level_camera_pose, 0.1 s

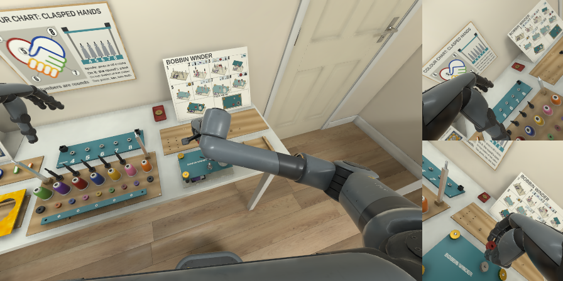R -42 522 408, -1 100 1, -37 -1 93, 16, tips 17 30 123, 25 62 124, 6 62 124, -14 43 56. L -435 321 318, -1 100 0, 9 0 -100, 96, tips 17 13 122, 29 -106 123, 6 -107 125, -18 -107 121. Base. Head -5 52. Camera 645, 0 79 62, 100 0 0
R489630352499600501463499593016t500500500i500500500m500500500r500500500 L391580330499600500509500400096t500500500i500500500m500500500r500500500 B500500500 E500500

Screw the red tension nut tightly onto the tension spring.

R496627341500600500467500594001t502519494i499491497m500491496r500499501 E499500
